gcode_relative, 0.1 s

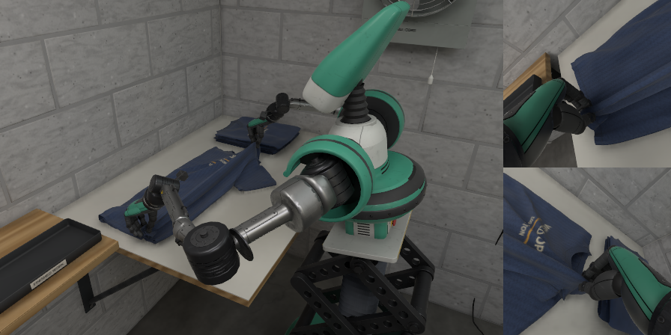R 525 -348 887, 2 1 -100, 99 -13 2, 0, tips 15 37 125, 21 48 125, 4 48 127, -13 47 121, -27 49 110. L 584 252 834, 2 -3 -100, -100 1 -2, 0, tips 17 -40 124, 21 -55 126, 5 -53 125, -13 -47 122, -28 -49 109. Base. Camera -141 969 1563, 41 -78 -47, -89 -47 1

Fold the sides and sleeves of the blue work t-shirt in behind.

T1 G91 G1 X0.3 Y0.1 Z1.5
